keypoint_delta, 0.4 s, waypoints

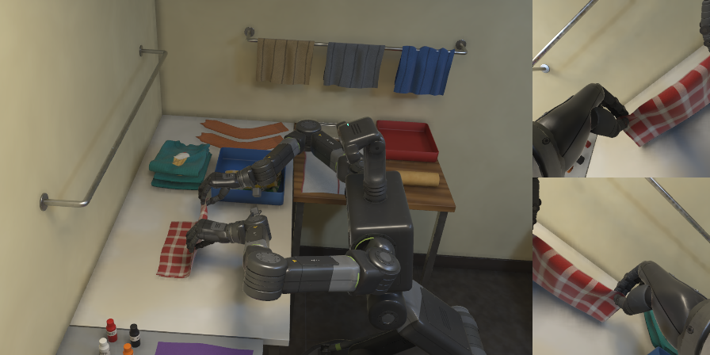R -155 1129 1554, -55 83 -5, -83 -55 -6, 0, tips 16 39 123, 21 53 125, 4 53 125, -13 51 121, -28 50 109. L -168 1129 1333, -55 83 10, 81 56 -16, 0, tips 15 -37 124, 21 -52 126, 4 -52 125, -13 -48 120, -28 -49 109. Base. Camera 1246, 2 55 83, 100 -4 0

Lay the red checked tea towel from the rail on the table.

R546545498500501500493496499t501511496i499494498m500496498r500500500l500500500 L546544498496499501497498501t501488496i499510496m500503499r500500500l500500500 B500500500
